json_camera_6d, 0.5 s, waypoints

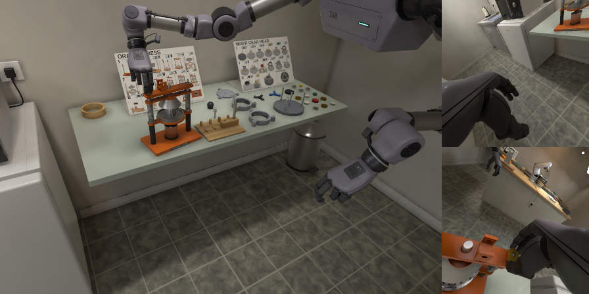R -270 -218 1013, -6 81 58, 35 56 -75, 23, tips 15 28 125, 22 66 126, 5 65 125, -11 40 66, -27 37 60. L 312 128 766, 2 68 73, 97 -20 16, 59, tips 15 -9 124, 24 -84 125, 5 -84 126, -11 -40 66, -27 -37 60. Base. Camera 1479, 6 -81 -58
{"right": {"position": [-0.270, -0.218, 1.013], "rotation": [0.933, -0.161, 0.322, 0.355, 0.563, -0.746], "gripper": 0.023, "thumb": [0.015, 0.028, 0.125], "index": [0.022, 0.066, 0.126], "middle": [0.005, 0.065, 0.125], "ring": [-0.011, 0.040, 0.066], "little": [-0.027, 0.037, 0.060]}, "left": {"position": [0.312, 0.128, 0.766], "rotation": [-0.256, -0.701, 0.665, 0.967, -0.198, 0.163], "gripper": 0.059, "thumb": [0.015, -0.009, 0.124], "index": [0.024, -0.084, 0.125], "middle": [0.005, -0.084, 0.126], "ring": [-0.011, -0.040, 0.066], "little": [-0.027, -0.037, 0.060]}, "base": [0.000, 0.000, 0.000]}

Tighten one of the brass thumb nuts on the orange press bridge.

{"right": {"position": [-0.270, -0.217, 1.014], "rotation": [0.996, 0.013, 0.087, 0.063, 0.586, -0.808], "gripper": 0.006, "thumb": [0.016, 0.039, 0.122], "index": [0.021, 0.059, 0.124], "middle": [0.005, 0.059, 0.124], "ring": [-0.011, 0.040, 0.063], "little": [-0.027, 0.037, 0.058]}, "left": {"position": [0.312, 0.128, 0.766], "rotation": [-0.256, -0.701, 0.665, 0.967, -0.198, 0.163], "gripper": 0.059, "thumb": [0.015, -0.010, 0.124], "index": [0.024, -0.084, 0.125], "middle": [0.005, -0.084, 0.126], "ring": [-0.012, -0.041, 0.065], "little": [-0.027, -0.037, 0.059]}, "base": [0.000, 0.000, 0.000]}
